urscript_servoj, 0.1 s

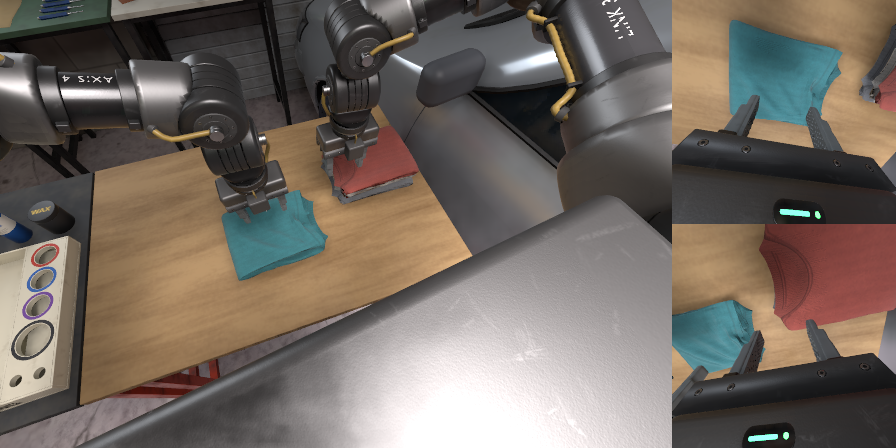R joints 103 31 -119 112 -65 -3 -8, 505 -233 132, 10 -1 -99, -6 -100 0, 60. L joints 97 -5 -109 95 -69 -1 7, 473 -37 122, 11 -5 -99, -6 -100 4, 66. Torso joints 763. Base. Head -25 60. Camera 111 -28 642, 45 -21 -87, -42 -91 0
servoj([1.8021, 0.5412, -2.0719, 1.9539, -1.1330, -0.0579, -0.1395]) # right
rq_move(116) # right
servoj([1.6879, -0.0879, -1.8975, 1.6530, -1.1973, -0.0245, 0.1141]) # left
rq_move(101) # left
set_torso([0.763])
set_base([0.000, 0.000, 0.0000])
set_head([-0.4378, 1.0469])

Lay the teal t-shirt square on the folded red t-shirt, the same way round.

servoj([1.7920, 0.5799, -2.0687, 2.0841, -1.1245, -0.1575, -0.0594]) # right
servoj([1.6917, -0.1131, -1.9216, 1.5260, -1.2122, 0.0570, 0.0169]) # left
set_base([0.000, 0.000, 0.0001])
